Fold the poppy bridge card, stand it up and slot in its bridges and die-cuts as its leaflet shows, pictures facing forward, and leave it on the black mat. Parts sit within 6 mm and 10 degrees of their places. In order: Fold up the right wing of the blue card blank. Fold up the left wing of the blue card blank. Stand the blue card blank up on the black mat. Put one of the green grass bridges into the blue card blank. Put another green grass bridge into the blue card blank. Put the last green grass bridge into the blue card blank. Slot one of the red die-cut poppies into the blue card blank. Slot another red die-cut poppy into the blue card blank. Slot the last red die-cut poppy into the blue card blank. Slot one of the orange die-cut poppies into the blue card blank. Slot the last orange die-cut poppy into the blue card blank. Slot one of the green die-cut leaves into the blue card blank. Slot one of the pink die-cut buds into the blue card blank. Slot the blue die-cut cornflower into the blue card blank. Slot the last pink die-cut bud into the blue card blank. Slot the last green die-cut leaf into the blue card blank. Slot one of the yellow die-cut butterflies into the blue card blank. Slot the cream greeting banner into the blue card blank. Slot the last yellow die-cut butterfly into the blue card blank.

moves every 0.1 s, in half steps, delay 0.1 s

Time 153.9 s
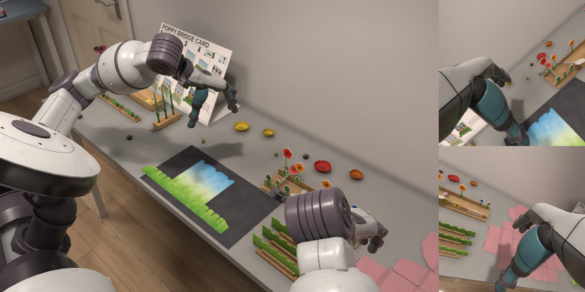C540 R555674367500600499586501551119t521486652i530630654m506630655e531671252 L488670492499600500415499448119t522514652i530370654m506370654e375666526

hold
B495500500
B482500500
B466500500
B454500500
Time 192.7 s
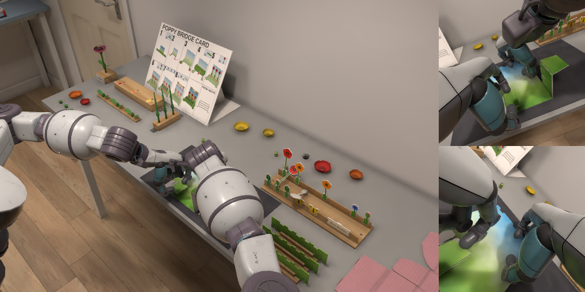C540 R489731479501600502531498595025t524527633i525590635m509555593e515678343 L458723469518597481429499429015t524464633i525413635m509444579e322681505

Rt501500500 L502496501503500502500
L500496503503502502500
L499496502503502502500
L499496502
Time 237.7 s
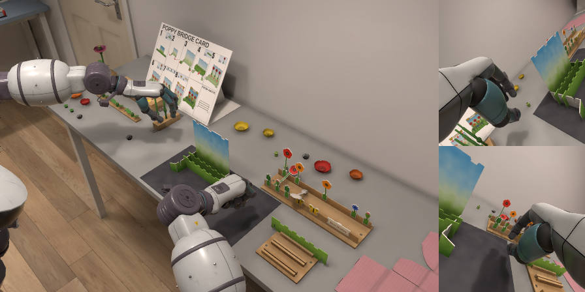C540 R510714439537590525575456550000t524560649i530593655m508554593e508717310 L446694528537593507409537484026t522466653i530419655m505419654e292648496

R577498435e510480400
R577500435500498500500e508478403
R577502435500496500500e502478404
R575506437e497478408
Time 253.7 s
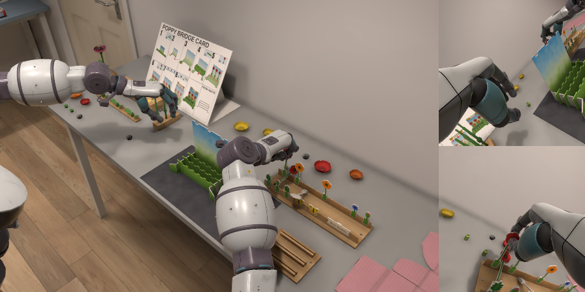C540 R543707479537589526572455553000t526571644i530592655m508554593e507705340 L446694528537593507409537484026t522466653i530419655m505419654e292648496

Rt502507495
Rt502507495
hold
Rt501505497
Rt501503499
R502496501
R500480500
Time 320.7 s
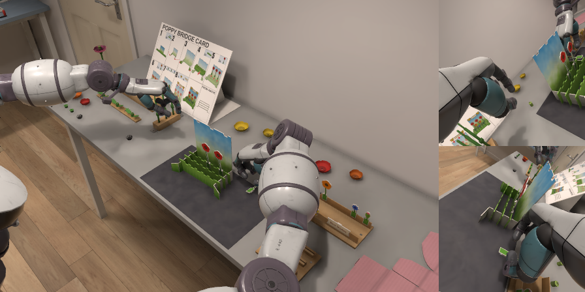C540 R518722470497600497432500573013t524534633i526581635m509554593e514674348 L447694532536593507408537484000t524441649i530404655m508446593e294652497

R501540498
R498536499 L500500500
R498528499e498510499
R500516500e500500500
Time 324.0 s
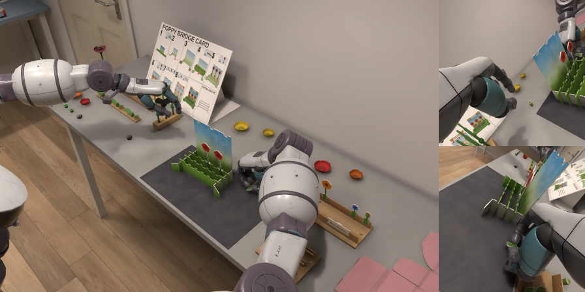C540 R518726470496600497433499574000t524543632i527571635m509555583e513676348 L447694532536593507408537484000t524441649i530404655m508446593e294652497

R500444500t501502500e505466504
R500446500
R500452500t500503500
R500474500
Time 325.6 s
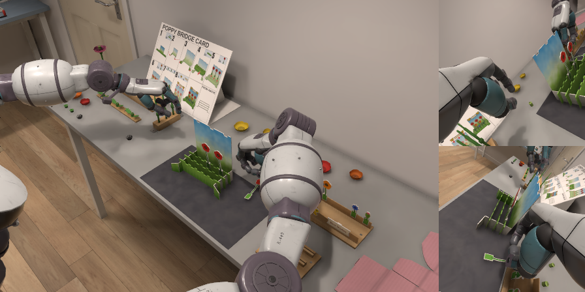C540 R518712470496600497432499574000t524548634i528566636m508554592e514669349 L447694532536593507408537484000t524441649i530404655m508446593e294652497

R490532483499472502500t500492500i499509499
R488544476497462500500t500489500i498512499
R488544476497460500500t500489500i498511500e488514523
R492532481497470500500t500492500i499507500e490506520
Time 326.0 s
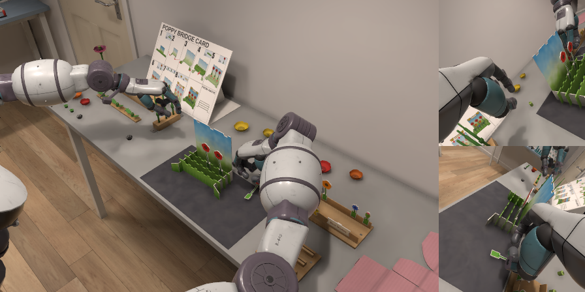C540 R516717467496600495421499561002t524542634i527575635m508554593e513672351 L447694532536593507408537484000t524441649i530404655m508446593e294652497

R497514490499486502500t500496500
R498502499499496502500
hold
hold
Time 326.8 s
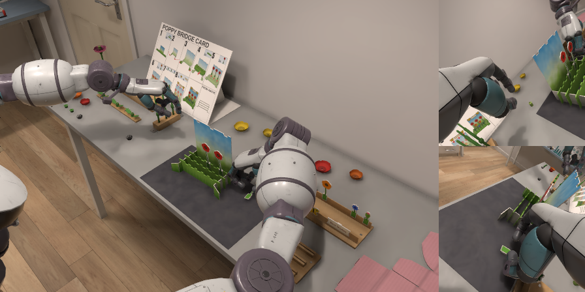C540 R515724464502599489416507554012t524535633i526581635m508554593e512673353 L447694532536593507408537484000t524441649i530404655m508446593e294652497

R502534497
R502528497
R501516498
hold
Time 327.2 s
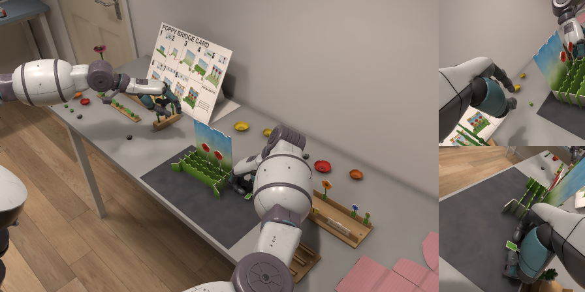C540 R515731463504599487418511556012t524535633i526581635m508554593e511676352 L447694532536593507408537484000t524441649i530404655m508446593e294652497

Ri500501501
R498506499498500499500
hold
hold
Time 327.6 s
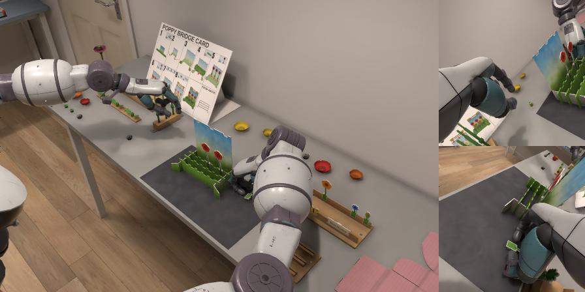C540 R515731463504599487418511556012t524535633i526581634m508554593e511676352 L447694532536593507408537484000t524441649i530404655m508446593e294652497

R501504498t501502500i500500502e502494497
R501502498t500505500i500496501
hold
Ri501495500
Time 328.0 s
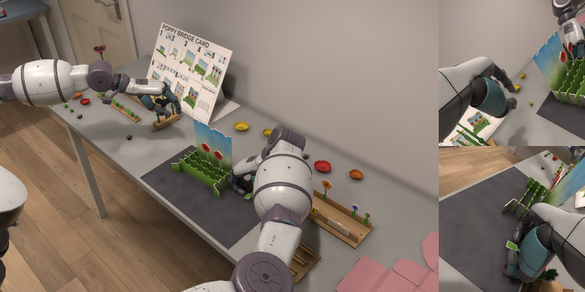C540 R515731463504599487418511556008t524538633i526580635m508554593e512675352 L447694532536593507408537484000t524441649i530404655m508446593e294652497

Ri500495500
Rt500501500i500495500
Rt500502500i500495500
Rt500503500i500495500
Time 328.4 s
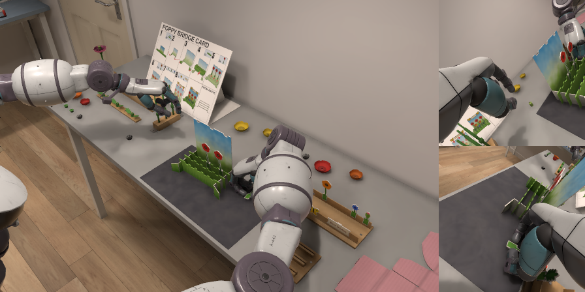C540 R515731463504599487418511556004t524540633i527574635m508554593e512675352 L447694532536593507408537484000t524441649i530404655m508446593e294652497

Rt500499500i500500501
Rt500501499i500499499m500500499
Rt501503498i501498498m501500496
R500502500t501505498i501496498
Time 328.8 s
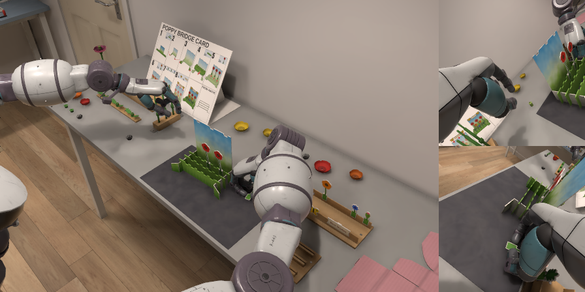C540 R515731463504599487418511556002t524541633i527573635m508554592e512675352 L447694532536593507408537484000t524441649i530404655m508446593e294652497

Rt501504499m500500496
Rt500503499m500500496
R500502500m500500496
Ri500498500m500500496
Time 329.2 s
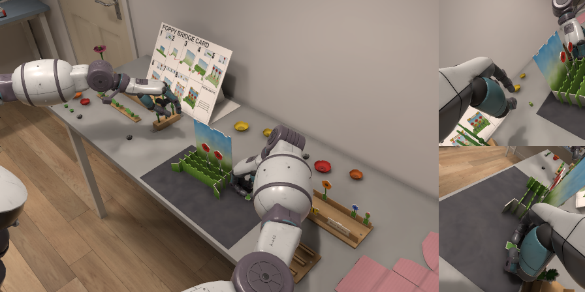C540 R515731463505599487418511556001t524542633i527571634m509555587e512675352 L447694532536593507408537484000t524441649i530404655m508446593e294652497

Rm500500497
hold
R500502500500498500500
R500498500500484500500
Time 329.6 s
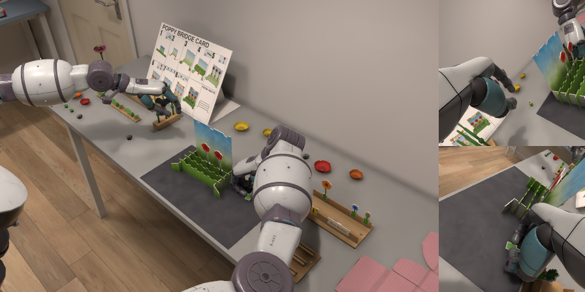C540 R515731463505599487418511556001t524542633i527571635m509555583e512675352 L447694532536593507408537484000t524441649i530404655m508446593e294652497

R497492500500472500500
R498488503500480500500t501504499i501497499m500501499
R498484503t501504499i501496499m500501498
R498468503m500501497
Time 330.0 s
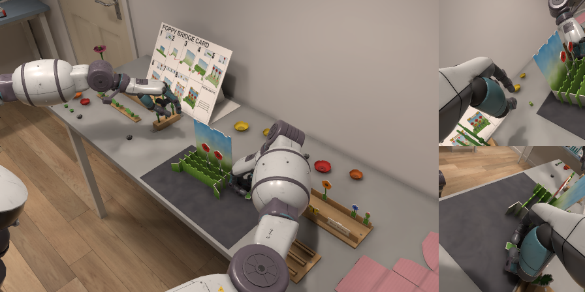C540 R515729463506599488411511544001t524542633i527571635m509555583e510674356 L447694532536593507408537484000t524441649i530404655m508446593e294652497

R496454505i500496498m500500497
R498446506t501505498e501466506
R498444503
R499444502
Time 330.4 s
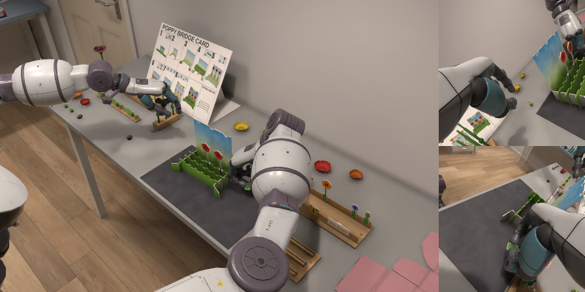C540 R515719464506599488411511544001t524542633i527571635m509555579e510669357 L447694532536593507408537484000t524441649i530404655m508446593e294652497

R500454500
R500472500
hold
R500502500
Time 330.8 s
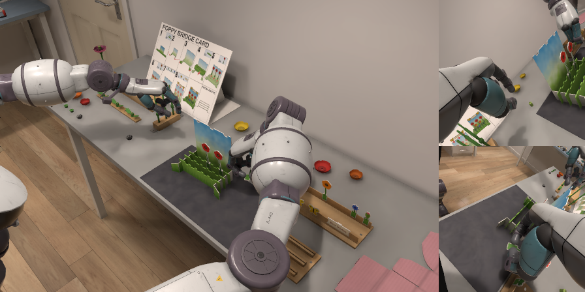C540 R514711464506599488411511544001t524542633i527571635m509555579e510665358 L447694532536593507408537484000t524441649i530404655m508446593e294652497

hold
hold
hold
R504482498507492490500 L519486484490490497500
R506464495516484479500 L537472468478480496500
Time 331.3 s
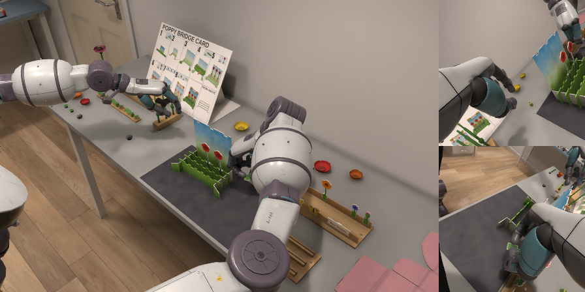C540 R514711464506599488411511544001t524542633i527571635m509555579e510665358 L447694532536593507408537484000t524441649i530404655m508446593e294652497

R506454492518482476500e520466460 L546464459475476496500
R506456492518482476500 L547464458475474496500
R508458493518482476500 L548464456474474495500e541542518
R509460494518482476500 L548466456474474495500e548540519
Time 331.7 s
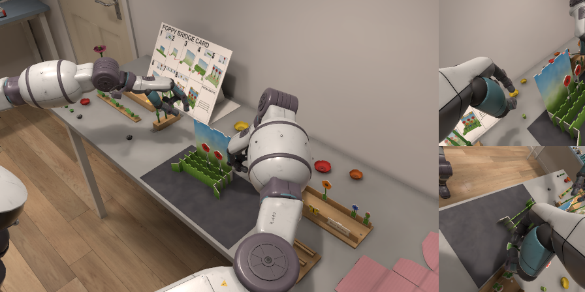C540 R516702464524597501409522534001t524542633i527571635m509555579e514659351 L456687523539592497414535462000t524441649i530404655m508446593e300661500

R508460493520482477500 L550464457474474495500e556544519
R508460493520482477500 L548466456472474497500e563546520
R508460493518482476500 L548466456472474497500
R508460493517482478500 L548466456474474495500
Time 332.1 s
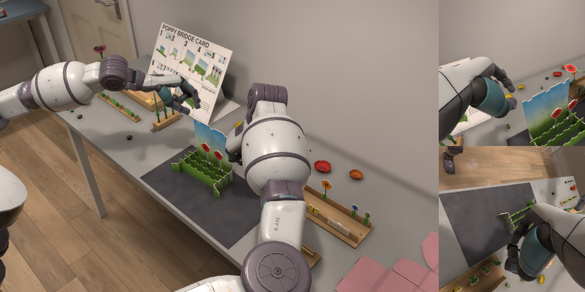C540 R519692463542588521410536525001t524542633i527571635m509555579e518653341 L468678512544588484427525437000t524441649i530404655m508446593e316672505

R510460493517482478500 L548464456474474495500
R510460493518482476500 L549466455474474495500
R509460492518482476500e511482458 L549466455474474498500
R508462493518482476500 L547466455474476498500
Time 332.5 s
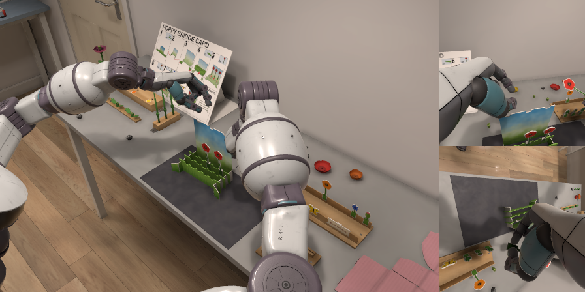C540 R522684463551578536414548519001t524542633i527571635m509555579e520651335 L478671504551583477440515421000t524441649i530404655m508446593e329679508

R510462493518482476500 L547466455474476495500
R510462493520480477500 L548468456474474495500
R509464494518482479500 L549468455472474497500e596506499
R509470494516484479500 L548468453474474498500e595500497
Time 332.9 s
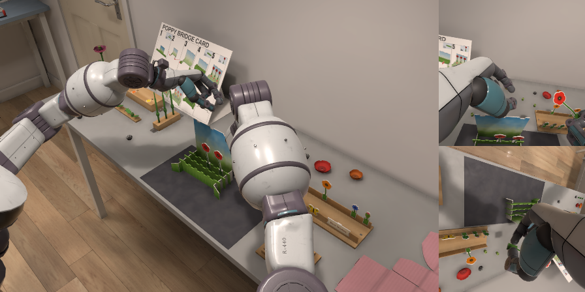C540 R524675462558561554422561515001t524542633i527571635m509555579e522649326 L488663494558576471457499410000t524441649i530404655m508446593e349683508

R505480496510490487500 L548468453474474498500e598500493
L551470456475476496500e598500489
L557476458486486499500e592496487
L559484462e581492486
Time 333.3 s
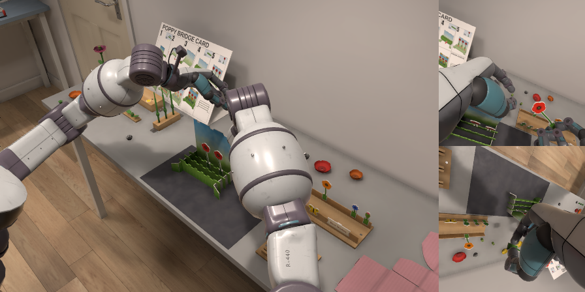C540 R525670461559551562427567514001t524542633i527571635m509555579e523649322 L499656483566568469475481405000t524441649i530404655m508446593e370683507

L539492474500500500500e547494491
hold
hold
hold
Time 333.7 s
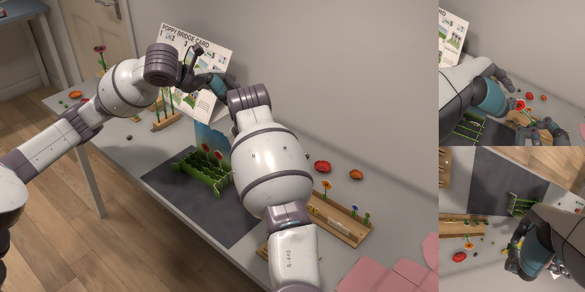C540 R525670461559552562427567514001t524542633i527571635m509555579e523649322 L508654478567568469477479405000t524441649i530404655m508446593e381682505

hold
hold
R503502500 L503500500
R503502500
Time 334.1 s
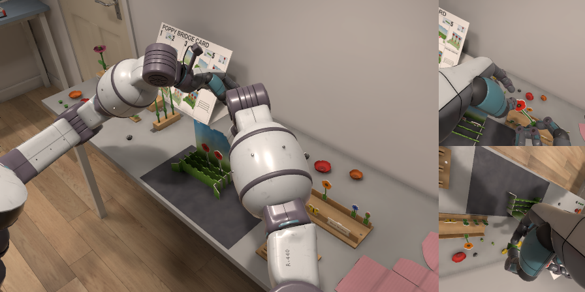C540 R525670462559552562427567514001t524542633i527571635m509555579e523649322 L507654478567568469477479405000t524441649i530404655m508446593e381682505

hold
hold
L504506491498492506500
L509512482497486510500
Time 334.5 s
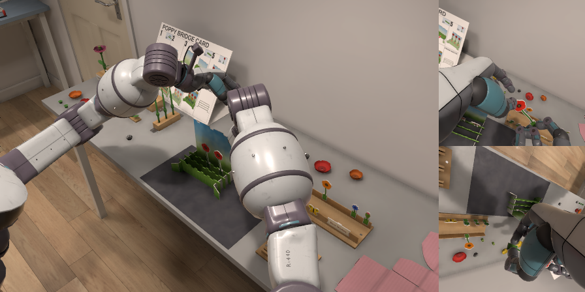C540 R526670462559552562427567514001t524542633i527571635m509555579e523649322 L507654478567568469478479405000t524441649i530404655m508446593e381682505

L514514475498492509500
L515516476
L514516481
L513516482
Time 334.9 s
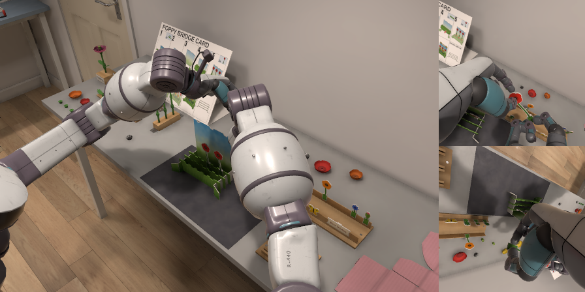C540 R526670461559552562427567514001t524542633i527571635m509555579e523649322 L511658473565571472484477404000t524441649i530404655m508446593e389682502

L510510487
hold
hold
hold
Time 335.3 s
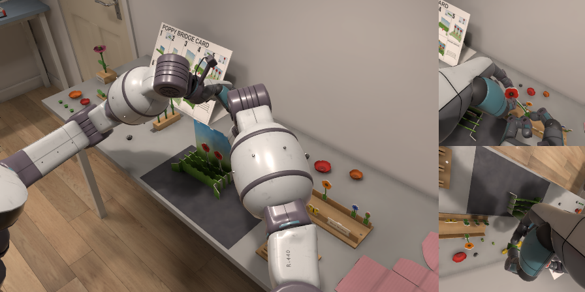C540 R526670461559552562427567514001t524542633i527571635m509555579e523649322 L512659471565571472484477404000t524441649i530404655m508446593e390683502

hold
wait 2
L497498500
hold
hold
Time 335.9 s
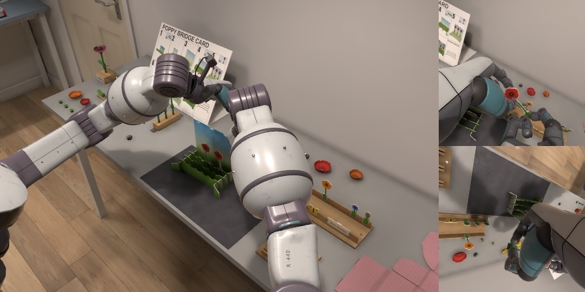C540 R526670461559552562427567514001t524542633i527571635m509555579e523649322 L512659471565571472484477404000t524441649i530404655m508446593e390683502

hold
Lt502492497i500504500
Lt502492496i501502500
Lt502492496i501502500
Lt502492496i500502501
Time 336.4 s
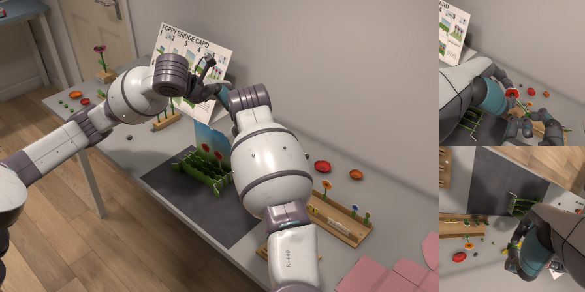C540 R526670461559552562427567514001t524542633i527571635m509555579e523649322 L511659471565571472484477404000t525435647i530407655m508446593e390683502

Lt502492496
Rt501504498 Lt502492495i500503500
Lt502492495i500505499
Rm500500502 Lt502493495
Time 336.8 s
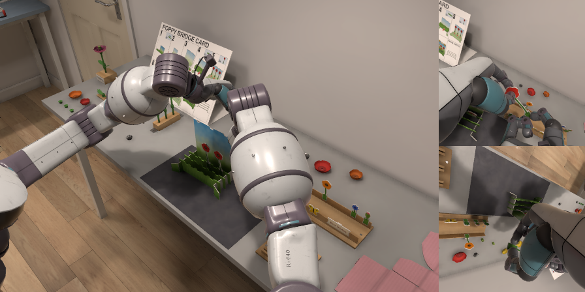C540 R526670462559552562427567514001t524542633i527571635m509555579e523649322 L511659471565571472483477404000t527427643i530409656m508446593e390683502

Lt501493495i500504500
hold
L502502501500498500500
Lt500496498
L500500500t499497499
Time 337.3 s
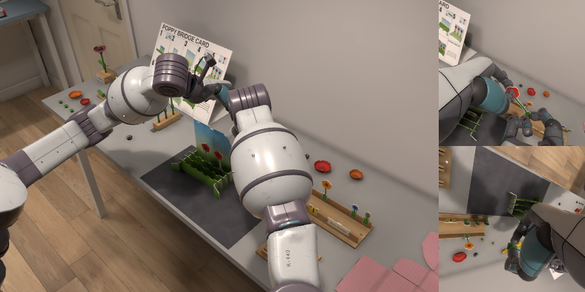C540 R526670462559552562427567514001t524542633i527571635m509555581e523649322 L511659471565571472484477404000t528424640i530410656m508446593e390683502

Rt500503499i500497499m500500501
Rt500501500i500499500m500500501
Rt500499500i500501500m500500499
Rm500500499
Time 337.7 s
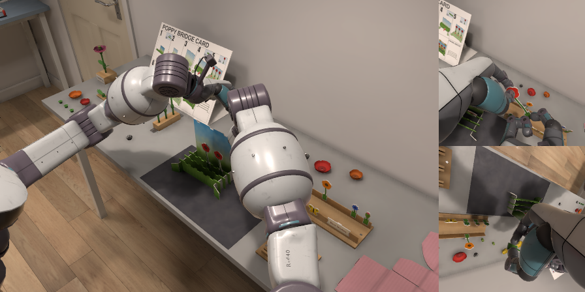C540 R526670462559552562427567514001t524542633i527571636m509555582e523649322 L511659471565571472484477404000t527425641i530410656m508446593e390683502

Rt500498500i500502500
Rt500498500
Rt500496500i499503500
Rt500494500i499509499m500499504
